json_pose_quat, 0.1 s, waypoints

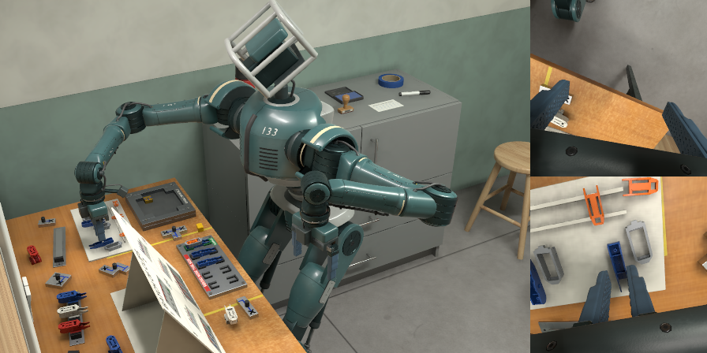R 527 -241 846, 0 0 -100, 20 98 0, 20. L 255 390 977, 0 0 -100, 0 100 0, 110. Base. Camera 1107 1306 1942, -53 -68 -50, -78 62 -2
{"right": {"position": [0.527, -0.241, 0.846], "rotation": [0.000, -0.099, -0.995, 0.001], "gripper": 0.020}, "left": {"position": [0.255, 0.390, 0.977], "rotation": [0.000, 0.000, 1.000, 0.000], "gripper": 0.110}, "base": [0.000, 0.000, 0.000]}

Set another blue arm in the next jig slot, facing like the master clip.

{"right": {"position": [0.528, -0.240, 0.827]}, "left": {"position": [0.255, 0.389, 0.978]}}
